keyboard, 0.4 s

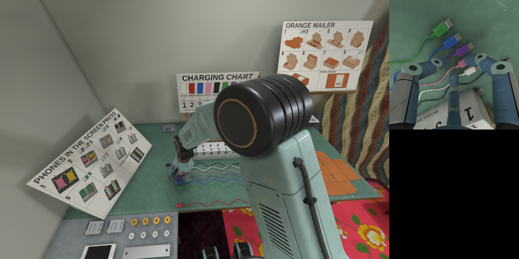R -62 651 334, -11 99 0, -49 -5 87, 31, tips 0 -21 148, 24 14 146, -19 10 147. Base. Camera 695, 0 71 71, 100 0 0

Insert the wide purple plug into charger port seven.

> x4 thumb 0 4 0 index 4 2 0 middle 5 -2 -1
